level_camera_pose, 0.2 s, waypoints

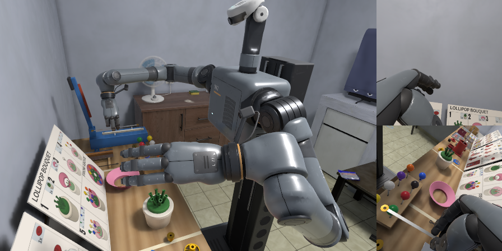R -325 461 940, -4 98 21, 32 21 -92, 3, tips 17 36 124, 24 54 125, 6 56 124, -13 40 66. L -51 241 351, -65 52 55, 75 33 57, 96, tips 17 13 122, 29 -106 123, 6 -107 125, -18 -107 121. Base. Camera 1415, 2 42 91, 100 -5 0
R419615485496598521532521408003t500500500i500500500m500500500r500500500 L487560338435552555575533557096t500500500i500500500m500500500r500500500 B500500500

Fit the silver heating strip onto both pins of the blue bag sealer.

R423615498498598521532521407001t500502499i500499500
